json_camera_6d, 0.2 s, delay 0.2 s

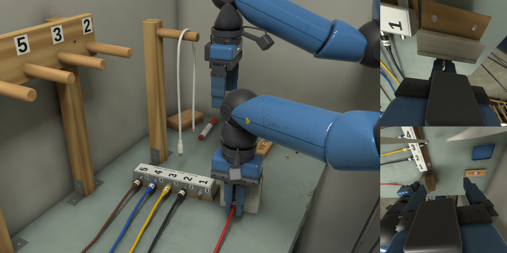R 80 -75 883, 1 89 46, 35 -43 83, 94. L 93 168 809, 0 90 44, 94 16 -32, 12. Camera 1364, -1 -89 -46
{"right": {"position": [0.080, -0.075, 0.883], "rotation": [-0.936, -0.157, 0.316, 0.353, -0.433, 0.829], "gripper": 0.094}, "left": {"position": [0.093, 0.168, 0.809], "rotation": [0.353, -0.407, 0.843, 0.936, 0.157, -0.316], "gripper": 0.012}}

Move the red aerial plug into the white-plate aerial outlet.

{"right": {"position": [0.079, -0.074, 0.882], "rotation": [-0.936, -0.157, 0.315, 0.352, -0.434, 0.829], "gripper": 0.094}, "left": {"position": [0.094, 0.166, 0.810], "rotation": [0.352, -0.389, 0.851, 0.936, 0.155, -0.316], "gripper": 0.000}}
